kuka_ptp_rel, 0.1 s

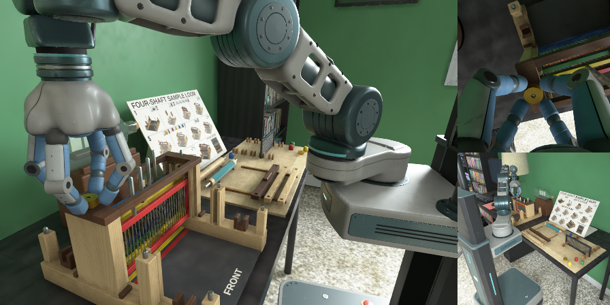R joints -46 -1 52 37 76 91 133, 543 404 203, 0 1 -100, -95 -31 0, 31, tips 0 -25 157, 25 0 157, 0 25 157, -25 0 157. Torso joints 503. Base. Camera 268 679 388, 23 -92 -33, -97 -25 2

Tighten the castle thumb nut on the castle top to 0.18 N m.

GRIP(42.1)
SET_thumb({thumb_x 0.0, thumb_y 0.1, thumb_z 1.1})
SET_ring({ring_x 1.1, ring_y 0.0, ring_z 0.5})
